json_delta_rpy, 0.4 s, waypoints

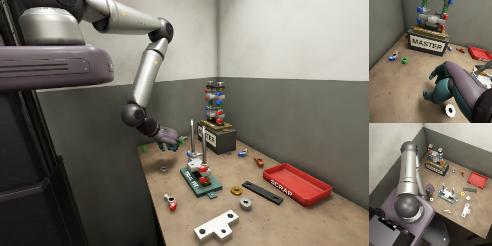R 324 124 56, 8 40 -91, 98 -19 0, 22, tips 15 21 124, 15 72 125, 6 44 74, -10 40 66, -21 39 60. Base. Camera 165 -512 372, 33 89 -30, 93 -36 -6

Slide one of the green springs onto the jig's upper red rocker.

{"arm": {"position": {"x": 83.0, "y": 107.3, "z": 8.2}, "rotation": {"roll": 1.1, "pitch": -0.1, "yaw": 5.1}, "grip": 0.22, "thumb": {"thumb_x": -0.1, "thumb_y": 0.1, "thumb_z": 0.0}, "index": {"index_x": -0.1, "index_y": -0.3, "index_z": 0.0}, "middle": {"middle_x": -0.2, "middle_y": 0.2, "middle_z": 0.5}, "ring": {"ring_x": 0.0, "ring_y": 0.1, "ring_z": 0.0}, "little": {"little_x": -0.5, "little_y": -0.1, "little_z": -0.6}}}
